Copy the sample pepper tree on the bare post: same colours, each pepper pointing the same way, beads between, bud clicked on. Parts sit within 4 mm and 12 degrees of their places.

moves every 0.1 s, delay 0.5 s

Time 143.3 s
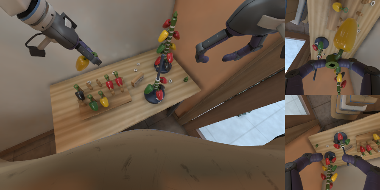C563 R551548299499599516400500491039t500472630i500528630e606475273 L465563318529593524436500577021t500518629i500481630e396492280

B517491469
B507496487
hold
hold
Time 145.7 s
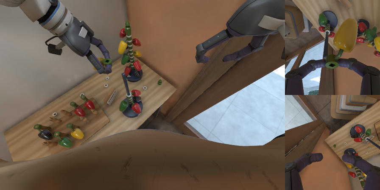C564 R551548298499599516400500491039t500472630i500528630e605475271 L480565311542591507485499599021t500518629i500481630e400496285

hold
hold
L499499499
hold
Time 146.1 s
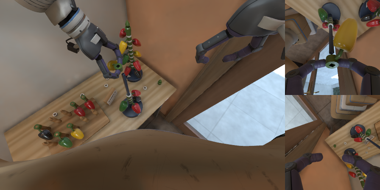C564 R551548298499599516400500491039t500472630i500528630e605475271 L487568309545589496513498599021t500518629i500481630e405498289

L500501499500500501500
L501503499500501502500
L501504499500501503500
L501505499500501503500
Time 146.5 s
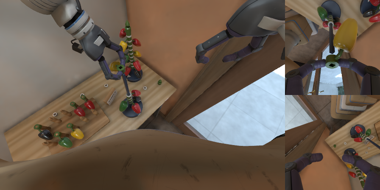C564 R551548298498599516400500491039t500472630i500528630e605475271 L488569309546589495515498599021t500518629i500481630e405498289

L501505499500501503500
L500504499
L500504498
L500505498
